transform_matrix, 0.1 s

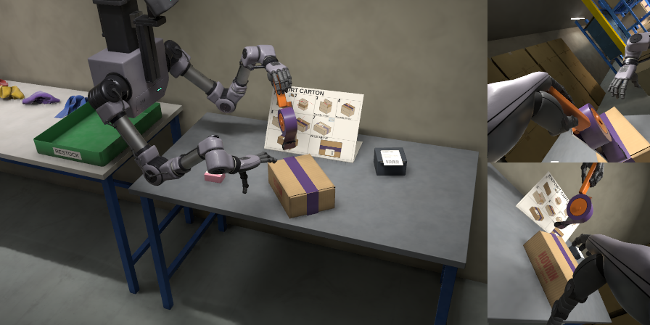R 620 -144 946, 33 27 -90, 24 90 36, 96, tips 15 -30 112, 28 125 111, 5 127 111, -18 126 108, -44 119 89. L 582 182 1147, 43 -43 -79, -51 60 -61, 17, tips 14 -29 124, 22 -60 125, 5 -61 125, -12 -56 122, -30 -58 109. Base. Camera 1333 -1596 2043, -39 75 -54, 90 43 -7
right matrix: -0.912 0.236 0.335 0.620 0.333 0.903 0.271 -0.144 -0.238 0.359 -0.902 0.946; gripper: 0.096; thumb: 0.015 -0.030 0.112; index: 0.028 0.125 0.111; middle: 0.005 0.127 0.111; ring: -0.018 0.126 0.108; little: -0.044 0.119 0.089
left matrix: -0.741 -0.514 0.431 0.582 -0.670 0.603 -0.433 0.182 -0.037 -0.610 -0.791 1.147; gripper: 0.017; thumb: 0.014 -0.029 0.124; index: 0.022 -0.060 0.125; middle: 0.005 -0.061 0.125; ring: -0.012 -0.056 0.122; little: -0.030 -0.058 0.109
base: 0.000 0.000 0.000

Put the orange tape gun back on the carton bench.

right matrix: -0.863 0.043 0.503 0.629 0.200 0.944 0.263 -0.136 -0.463 0.328 -0.823 0.963; thumb: 0.015 -0.032 0.111; index: 0.028 0.123 0.112; middle: 0.005 0.125 0.112; ring: -0.018 0.126 0.109
left matrix: -0.758 -0.489 0.431 0.608 -0.651 0.599 -0.466 0.169 -0.030 -0.634 -0.773 1.150; gripper: 0.002; thumb: 0.020 -0.065 0.109; index: 0.020 -0.042 0.117; middle: 0.005 -0.051 0.120
